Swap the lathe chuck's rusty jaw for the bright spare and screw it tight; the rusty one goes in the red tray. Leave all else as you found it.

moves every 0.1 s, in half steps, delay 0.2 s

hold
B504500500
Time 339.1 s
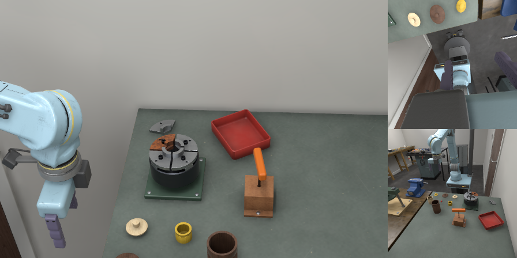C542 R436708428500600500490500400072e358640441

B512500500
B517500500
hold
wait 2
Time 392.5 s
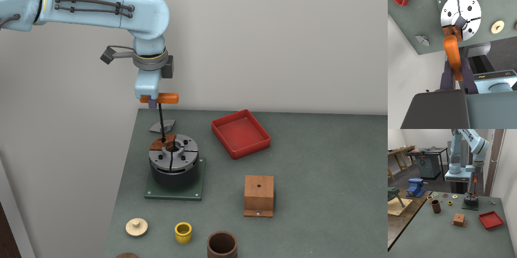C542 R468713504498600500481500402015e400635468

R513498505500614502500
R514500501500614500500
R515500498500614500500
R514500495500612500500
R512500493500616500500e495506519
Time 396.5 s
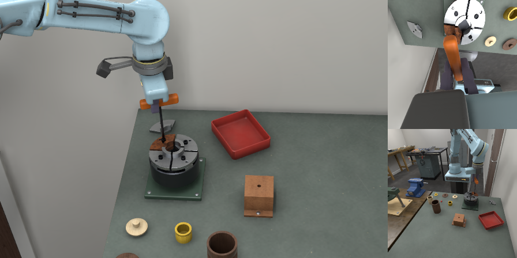C542 R467716503498600499522500402015e402636466

R527460482499478496500
R552476464499450496500
R578500445500426494500
R593524434498416493500
R595538433498412491500
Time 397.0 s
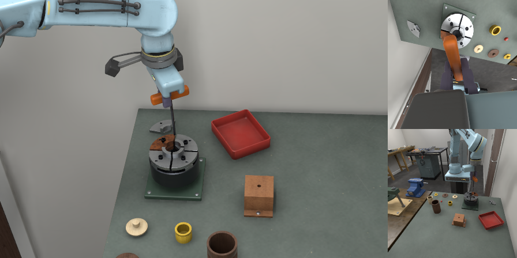C542 R476709497501600499545498411015e403636464

R593542434496412491500
R590542436494416490500e559568455
R584540443494420490500e554572458
R578538445494428492500
R555528460495448495500
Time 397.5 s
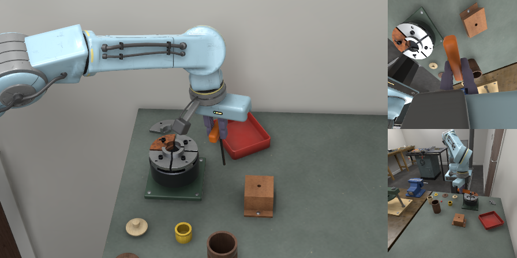C542 R501719480509600499595491471015e419652453

R537518474495464495500
R519508488497480495500
hold
R500500500500500500500
hold
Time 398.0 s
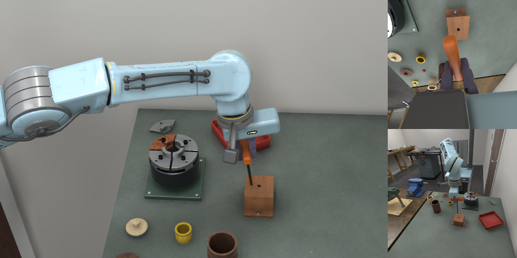C542 R512725471513599499599487507015e427665449

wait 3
R501500502
R505502503
R509504504
R509504504502500500500
R509504504
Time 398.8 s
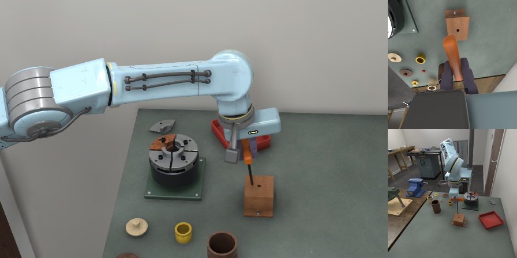C542 R512725472513599499599487507015e428666449

R509502504
R509504504
R507508504
R506510501
R505510503
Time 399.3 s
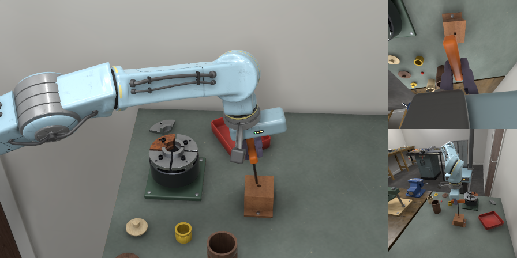C542 R515726473513599500599487507015e429671452

R504508501
R502508500500498500500
R500508500
R502510500
R504510499
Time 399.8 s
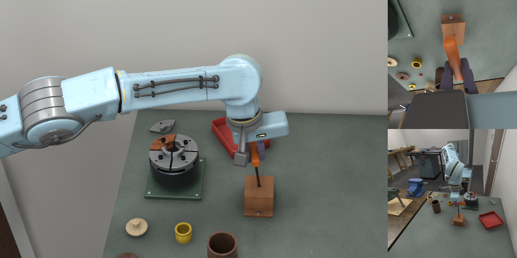C542 R516729473513599500599487508015e431674453

R506508500
R508506500
R510508500
R512510501
R515508500
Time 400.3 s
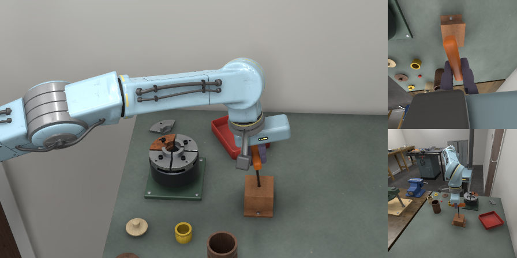C542 R517731474512599500599488508015e432677454

R515508500500502494500
R514510501
R512510501
R510512500
R509512498
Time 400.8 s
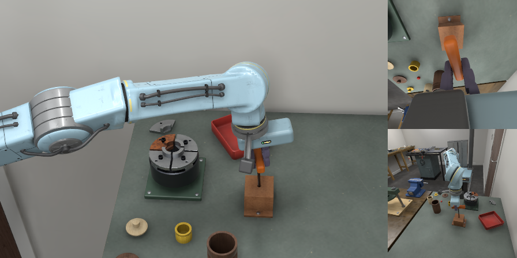C542 R518733474511599500599489507016e433681455

R506512500
R506512500
R506510500
R504510499
R504512501
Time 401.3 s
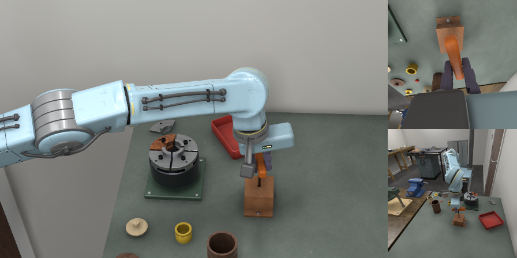C542 R519737474512599500599488507017e433682455

R504510501
R504508501
hold
R504504499
hold
hold
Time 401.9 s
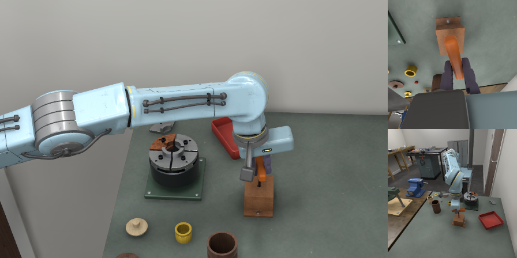C542 R519739474513599500599487507017e433683455

R500500500500500500500
hold
R502500500
hold
R500500500500500500500
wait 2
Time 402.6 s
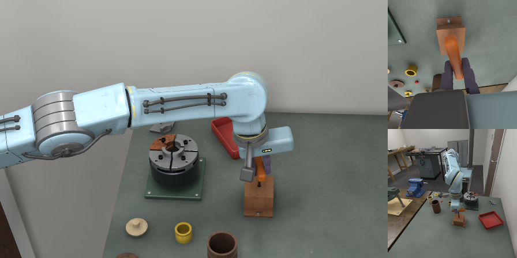C542 R519739474512599500599488507016e433683455

hold
R504500501500500498513
hold
hold
hold
hold
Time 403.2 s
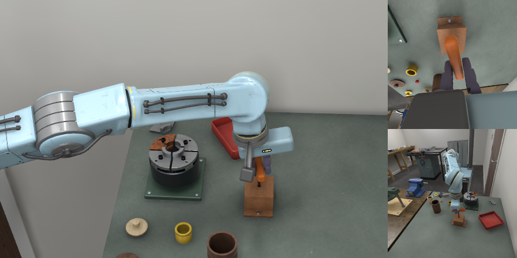C542 R518739474511599500599489507018e434683455

R498484500501500496500
R496462499
R482438506498496500500
R462428519498488501490
R440444533497480503500
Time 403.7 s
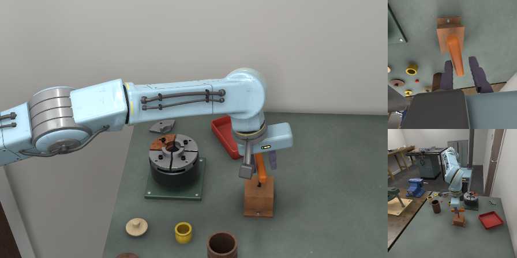C542 R518735474513599501599487507029e432679454

R424478539497474505500
R416506547496470507500
R409518551498468508500
R404528554498466510500
R402534556498464510500
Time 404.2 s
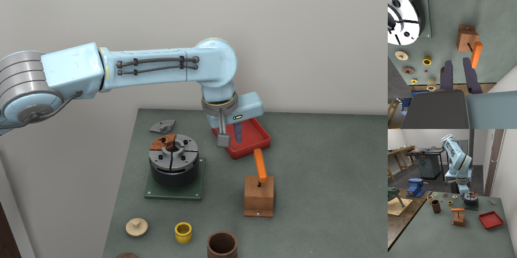C542 R502725483510600500596491527019e423658452

R404532552498466508500
R414528549498468508500e485480502
R430524540500474506500
R452518527501484504500
R469510517499490504500
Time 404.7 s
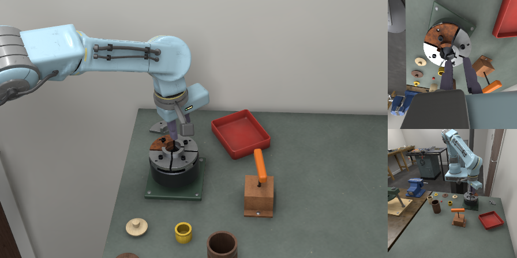C542 R476733497502600500582498557019e416648452

hold
R498502501
hold
hold
hold
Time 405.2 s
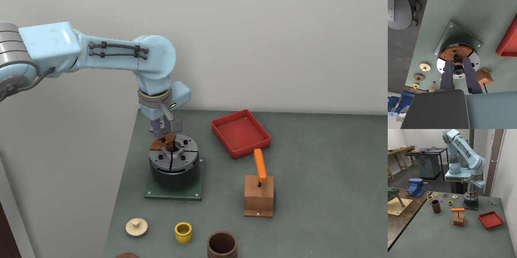C542 R469735502500600500577500564019e415647453

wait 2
R501510502
R501522504
R501524502
R500518500
R500514500
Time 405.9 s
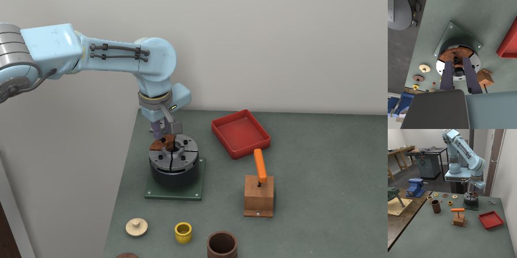C542 R469737502500600500577500564019e416648454

R501512502
hold
hold
R500500500502500500481
hold
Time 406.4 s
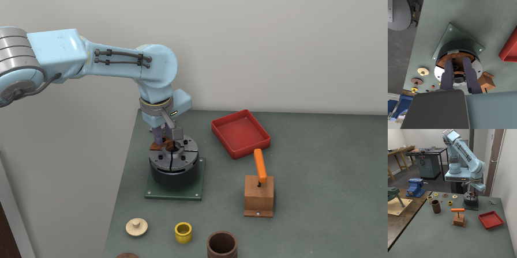C542 R469741502500600500577500564019e417650454

hold
hold
hold
hold
R500498498500482500500
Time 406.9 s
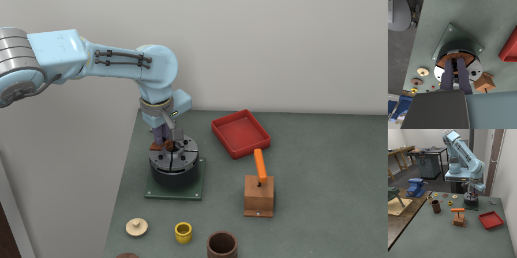C542 R469741502500600500577500564009e417650454

R500498498500464498500
R500496498500462500500
R500490500500466500500
R501470502500480500500
R499452512500498500500
